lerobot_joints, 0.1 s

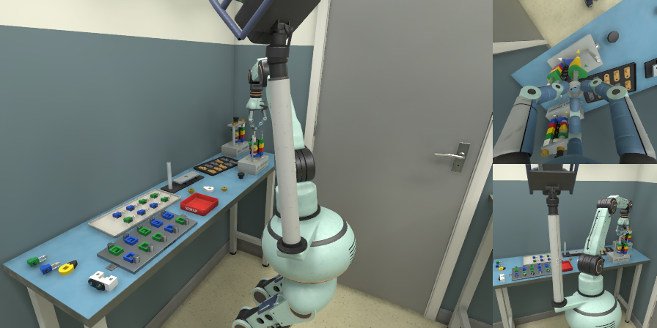R joints 54 26 72 7 78 -85, 326 -442 243, -2 1 -100, 87 49 -2, 21, tips 0 -18 145, 17 9 146, -15 9 146. Torso joints 244. Base. Camera -291 897 597, 41 -84 -36, -89 -45 3
{"j1.pos": 54.4, "j2.pos": 25.8, "j3.pos": 71.7, "j4.pos": 6.9, "j5.pos": 78.1, "j6.pos": -85.2, "grip.pos": 14, "thumb_x.pos": 0.0, "thumb_y.pos": -18.2, "thumb_z.pos": 145.5, "index_x.pos": 16.8, "index_y.pos": 8.9, "index_z.pos": 145.7, "middle_x.pos": -15.4, "middle_y.pos": 9.0, "middle_z.pos": 145.7, "t1.pos": 243.9, "forward.pos": 0.0, "left.pos": 0.0, "turn_left.pos": 0.0}

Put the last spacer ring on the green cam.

{"j1.pos": 54.3, "j2.pos": 26.0, "j3.pos": 72.4, "j4.pos": 7.0, "j5.pos": 77.1, "j6.pos": -85.2, "grip.pos": 4, "thumb_x.pos": 0.0, "thumb_y.pos": -4.3, "thumb_z.pos": 138.6, "index_x.pos": -0.8, "index_y.pos": -2.5, "index_z.pos": 135.6, "middle_x.pos": 3.2, "middle_y.pos": -0.3, "middle_z.pos": 134.9, "t1.pos": 243.9, "forward.pos": 0.0, "left.pos": -0.2, "turn_left.pos": 0.0}
